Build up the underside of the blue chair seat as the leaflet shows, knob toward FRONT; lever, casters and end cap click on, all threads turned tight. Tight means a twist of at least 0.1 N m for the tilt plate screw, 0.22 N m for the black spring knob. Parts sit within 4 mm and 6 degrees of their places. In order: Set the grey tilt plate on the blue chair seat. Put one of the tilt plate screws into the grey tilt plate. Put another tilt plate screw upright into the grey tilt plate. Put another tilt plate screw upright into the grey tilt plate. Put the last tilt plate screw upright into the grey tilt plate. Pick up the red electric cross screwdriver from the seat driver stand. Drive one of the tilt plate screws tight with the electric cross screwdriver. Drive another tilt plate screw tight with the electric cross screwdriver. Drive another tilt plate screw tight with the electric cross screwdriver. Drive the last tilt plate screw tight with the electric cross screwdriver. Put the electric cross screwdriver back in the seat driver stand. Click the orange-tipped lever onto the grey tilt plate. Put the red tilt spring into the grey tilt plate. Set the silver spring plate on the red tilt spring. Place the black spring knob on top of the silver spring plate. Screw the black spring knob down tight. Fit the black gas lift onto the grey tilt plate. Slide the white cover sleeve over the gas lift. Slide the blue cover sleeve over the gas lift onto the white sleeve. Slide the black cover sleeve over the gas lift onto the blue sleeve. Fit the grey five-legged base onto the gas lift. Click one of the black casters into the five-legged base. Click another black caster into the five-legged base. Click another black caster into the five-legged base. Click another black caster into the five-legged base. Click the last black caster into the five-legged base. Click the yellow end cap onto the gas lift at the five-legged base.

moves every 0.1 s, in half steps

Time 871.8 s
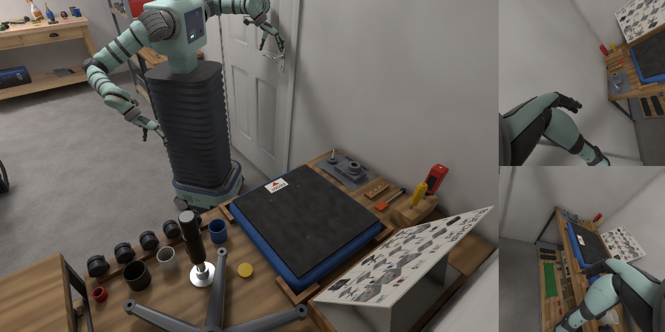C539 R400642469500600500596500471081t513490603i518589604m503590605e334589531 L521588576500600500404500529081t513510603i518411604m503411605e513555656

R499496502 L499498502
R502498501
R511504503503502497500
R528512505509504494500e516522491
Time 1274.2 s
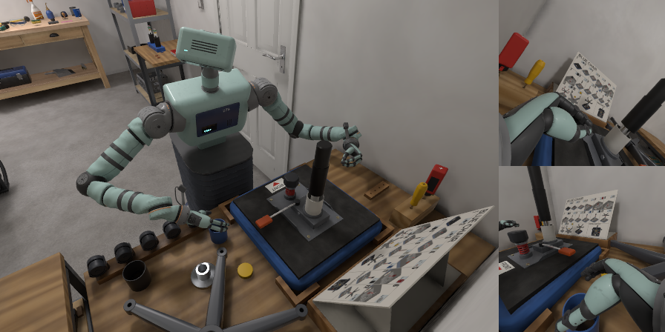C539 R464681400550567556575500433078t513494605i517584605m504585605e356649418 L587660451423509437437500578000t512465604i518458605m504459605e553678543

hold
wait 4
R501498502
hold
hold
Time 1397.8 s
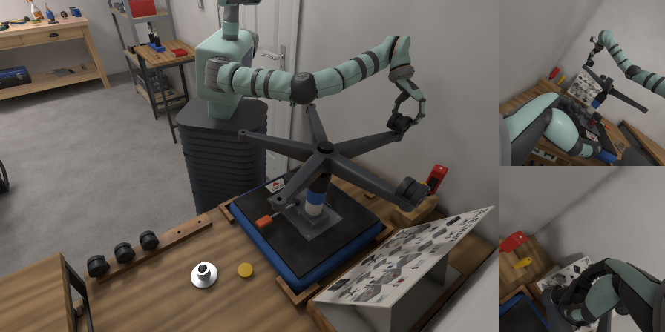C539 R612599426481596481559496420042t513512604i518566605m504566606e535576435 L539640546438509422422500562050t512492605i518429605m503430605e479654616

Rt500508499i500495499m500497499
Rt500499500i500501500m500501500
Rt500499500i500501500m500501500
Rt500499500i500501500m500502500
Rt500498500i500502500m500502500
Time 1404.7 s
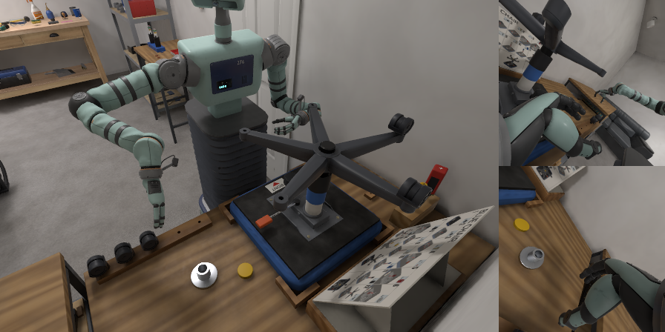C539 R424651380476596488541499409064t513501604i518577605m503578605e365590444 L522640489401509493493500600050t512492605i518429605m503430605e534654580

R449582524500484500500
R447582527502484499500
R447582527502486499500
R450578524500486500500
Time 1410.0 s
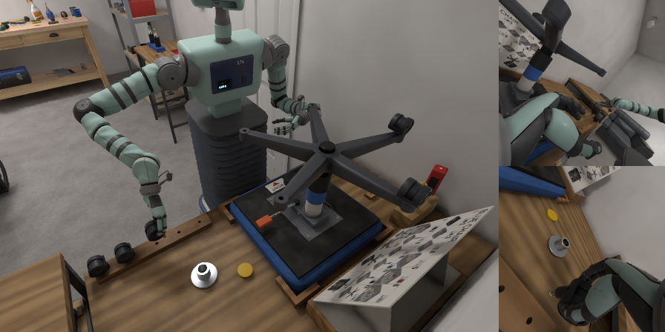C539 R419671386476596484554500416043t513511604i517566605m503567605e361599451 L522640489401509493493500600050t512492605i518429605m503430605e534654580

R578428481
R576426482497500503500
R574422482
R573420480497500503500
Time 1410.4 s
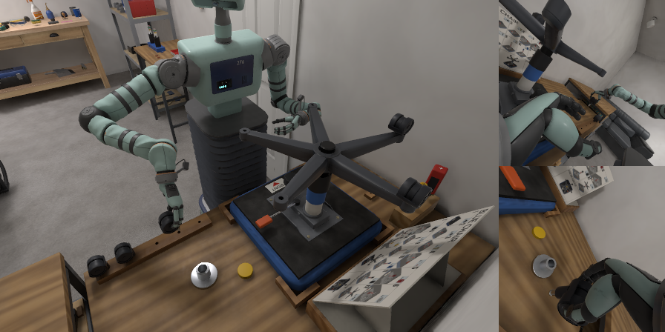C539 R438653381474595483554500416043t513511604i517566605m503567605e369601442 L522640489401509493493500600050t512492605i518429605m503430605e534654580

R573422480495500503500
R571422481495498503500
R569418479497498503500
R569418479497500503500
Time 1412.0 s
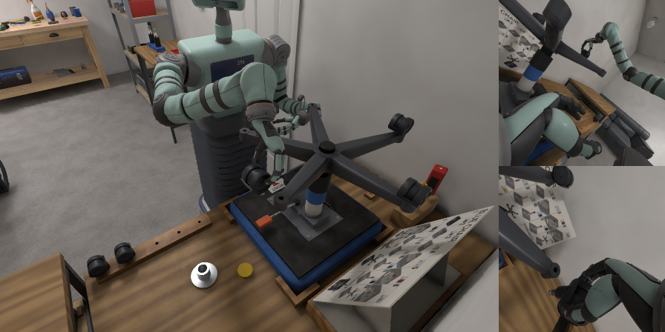C539 R504593361468591474557496418043t513511604i517566605m503567605e441581417 L523640489401509493492500600050t512492605i518429605m503430605e534654580

R571450481494498500500
R550464486
R527478491
R507490496
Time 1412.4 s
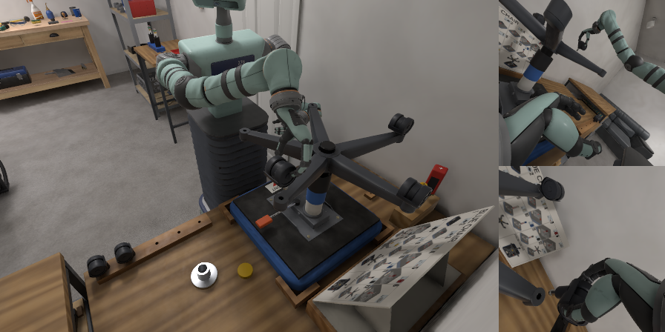C539 R517585357468590472557495418043t513511604i517566605m503567605e456571423 L523640489401509493493500600050t512492605i518429605m503430605e534654580

hold
hold
hold
hold
hold
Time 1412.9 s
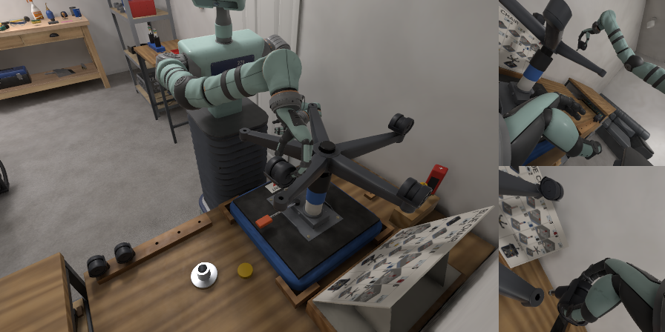C539 R517585357468590471557494418043t513511604i517566605m503567605e456571423 L523640489401509493493500600050t512492605i518429605m503430605e534654580

R497498503
hold
R496498501
hold
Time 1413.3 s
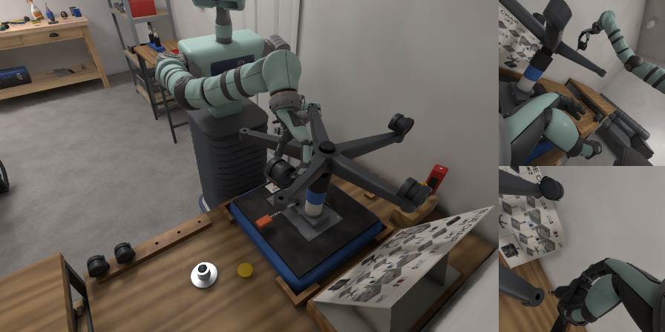C539 R516585357468590471557494418043t513511604i517566605m503567605e456572422 L523640489401509493493500600050t512492605i518429605m503430605e534654580

R497496503
R497500505499500502500
R495516512492498510500
R494530516486498516500
R494528510489498513500
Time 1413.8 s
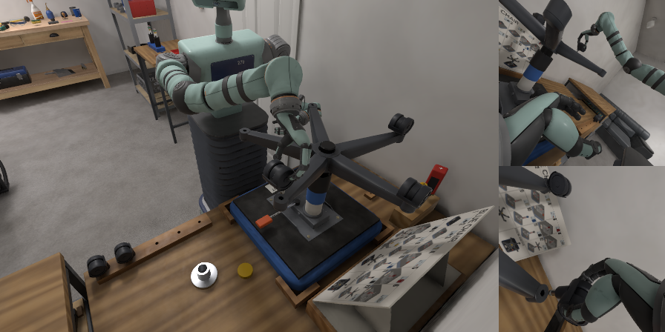C539 R516589358462586465559493419043t513511604i517566605m503567605e455576421 L523640489401509493493500600050t512492605i518429605m503430605e534654580

R497520505
R499512502
R499508502
R497504505
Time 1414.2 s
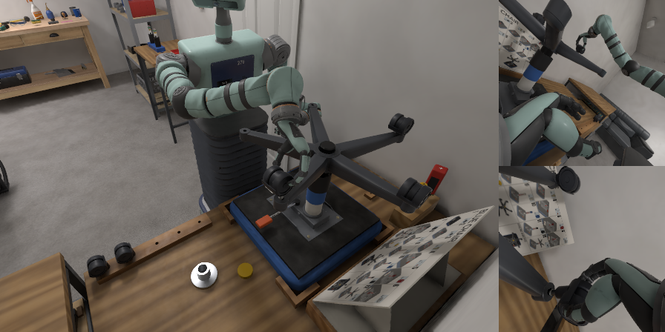C539 R516593358461584464559493420043t513511604i517566605m503567605e454578421 L523640489401509493493500600050t512492605i518429605m503430605e534654580

R497502505
R496500501507502494500
R495498497512502491500
R492498494514500490500
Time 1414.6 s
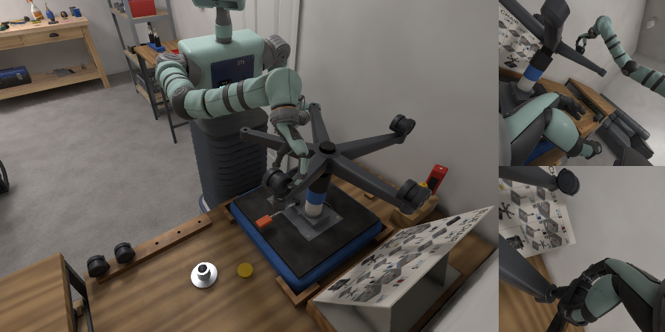C539 R515594358463587468558495419043t513511604i517566605m503567605e454578421 L523640489401509493493500600050t512492605i518429605m503430605e534654580

R492500494514498490500
R490502492511500489500
R490504492510500491500
R493502498507500494500
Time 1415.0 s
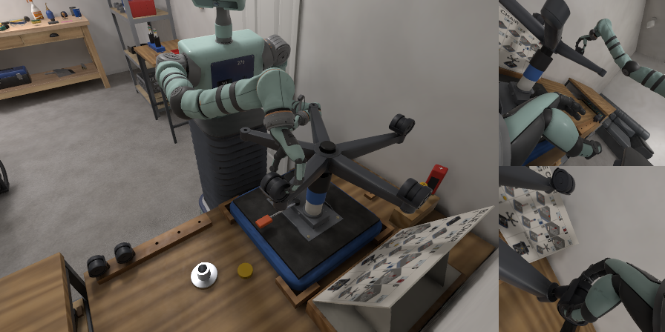C539 R514596356470593477558499419043t513511604i517566605m503567605e453578421 L523640489401509493493500600050t512492605i518429605m503430605e534654580

hold
R499496502
hold
hold
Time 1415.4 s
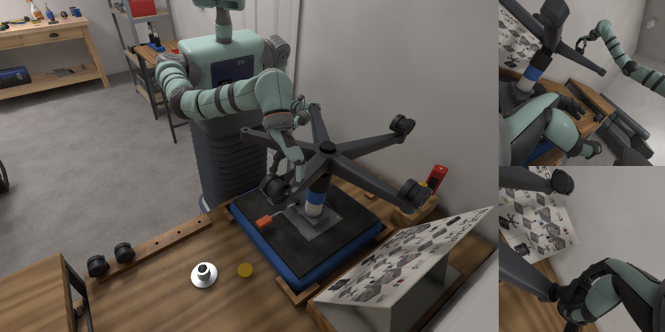C539 R514596356471593478558499419043t513511604i517566605m503567605e453578421 L523640489401509493493500600050t512492605i518429605m503430605e534654580

R499502502499502502500t503526495i500483497m500490498
R499508502499504502500t504534490i500478494m500487496
R496516499t504536489i500477494
R493522496t503537488i499476493m501486496
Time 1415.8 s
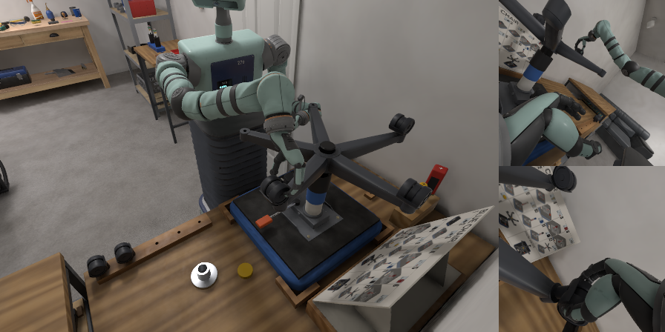C539 R514598356469593478557499418042t513511604i518566605m503566605e453579421 L523640489401509493493500600050t512492605i518429605m503430605e534654580

R492524494
R495524495
R495524495
R497522497
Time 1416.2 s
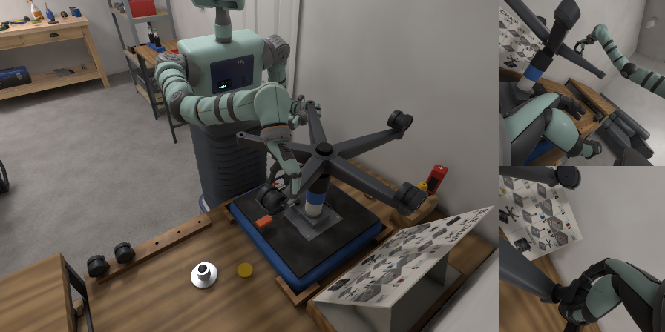C539 R512603354470593478557499418042t510512604i517565605m503566605e452581420 L522640489401509493493500600050t512492605i518429605m503430605e534654580

R497520497
R497522497
R499522496
hold
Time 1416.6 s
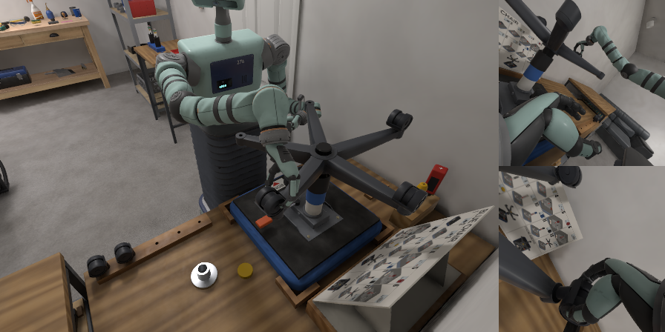C539 R512604353470593477557498418042t509511604i516565605m503566605e452582420 L522640490401509493493500600050t512492605i518429605m503430605e534654580

hold
hold
R503506503504498499500
R506492509
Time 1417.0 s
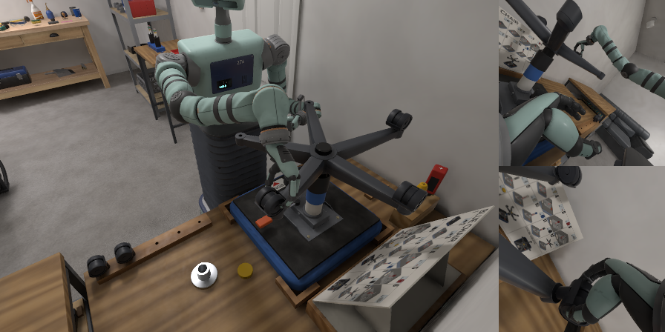C539 R512603354470593479557500418042t509511604i516565605m503566605e452581420 L522640489401509493493500600050t512492605i518429605m503430605e534654580

R509482512
R510476514
R508476514t505537488
R504478514
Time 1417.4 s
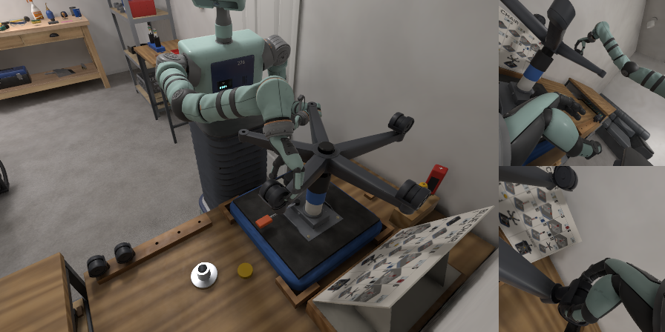C539 R514599355470593479557500418042t511511604i517565605m504566605e453580421 L523640489401509493492500600050t512492605i518429605m503430605e534654580

hold
hold
hold
hold
hold
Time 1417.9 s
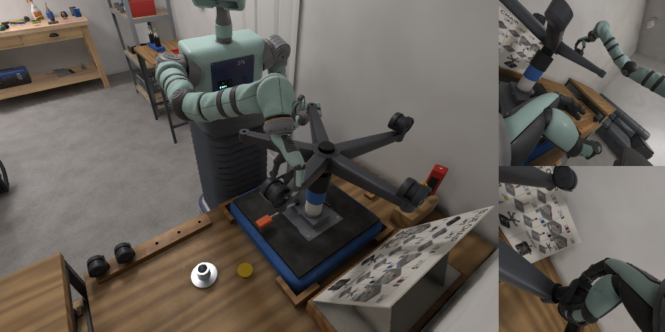C539 R514599356470593479557500418042t511511604i517565605m504566605e453579421 L523640489401509493493500600050t512492605i518429605m503430605e534654580

R497494503t503537488
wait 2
Rt501529493i500482496m500490498
Rt500510499i500494499m500497499
Rt500499500i500501500m500501500
Rt500499500m500501500
Rt500499500i500501500m500502500
Rt500499500i499502500m500502500
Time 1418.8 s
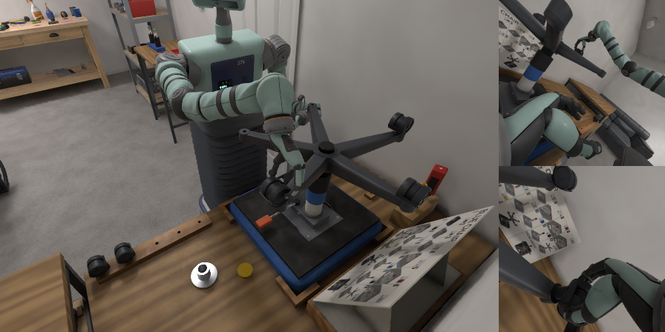C539 R514598356470593479557500418046t512509604i517567605m504568605e453579421 L523640489401509493493500600050t512492605i518429605m503430605e534654580

Rt500494499i499506500m500505500
R497498503502500499500t500491499i500511500m500510500
Rt501491500i501511500m500511500
Ri501506500m500506500
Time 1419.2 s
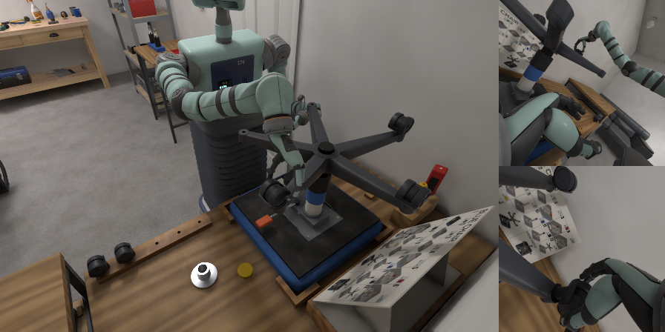C539 R514598356470593480557500418061t512502604i517576605m504576606e453579421 L523640489401509493493500600050t512492605i518429605m503430605e534654580

hold
Rt500500501
Rt500501500
hold
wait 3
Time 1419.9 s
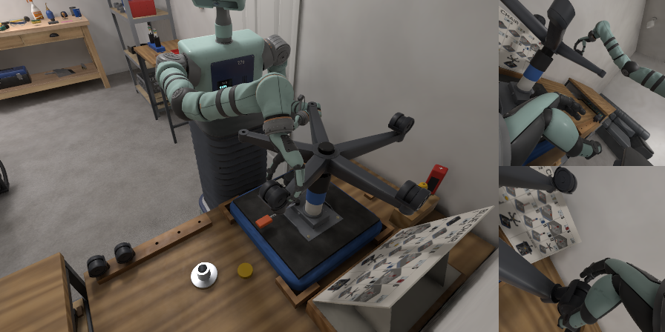C539 R514598356470593480557500418068t513499604i518579605m504579605e453579421 L523640489401509493493500600050t512492605i518429605m503430605e534654580

R497490503e498492501
R497478505e501486502
R497458505e507474504
R497444505
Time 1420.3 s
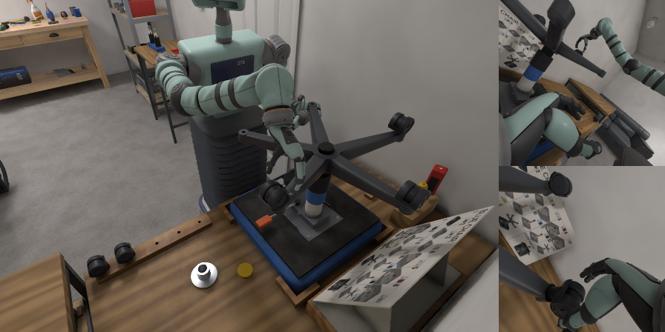C539 R514592356470593480557500418068t513499604i518579605m504579605e453575421 L523640489401509493493500600050t512492605i518429605m503430605e534654580

R499448504
R499462504
R497480503
R496492501
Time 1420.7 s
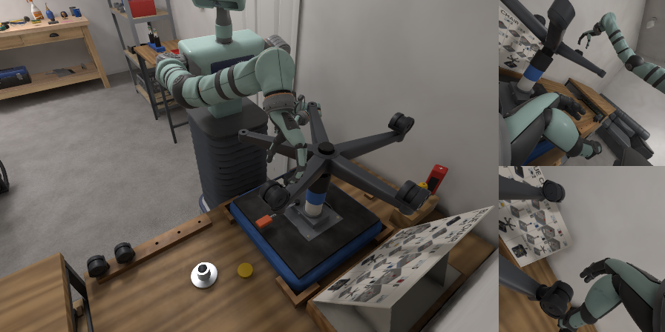C539 R514586357470593480557500418068t513499604i518579605m504579605e455570422 L523640489401509493493500600050t512492605i518429605m503430605e534654580

hold
hold
R471498502498500499500t500502500i500498500m500498500
R442500499497500497500t500506501i500496501m500499500
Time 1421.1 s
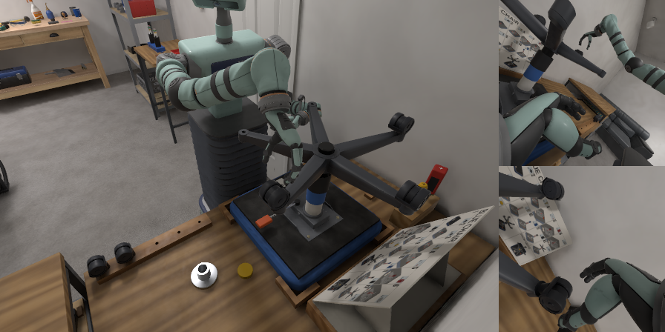C539 R510586356471593479557499418066t513500604i518578605m504579605e453572421 L523640489401509493493500600050t512492605i518429605m503430605e534654580

R417508500498500494500t500501500i500499500m500499500
R403514501500498492500
R401524508502498491500
R405536517502500493500
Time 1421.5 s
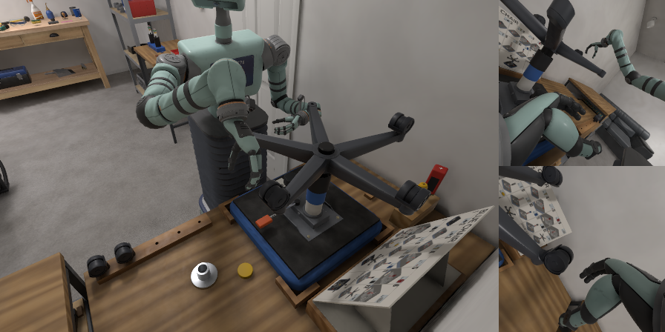C539 R490591357477595478558495419065t512501604i518578605m504578605e430581415 L522640489401509493493500600050t512492605i518429605m503430605e534654580

R413546523502500493500
R418552526504500493500
R420558526506500492500
R421562523506500492500
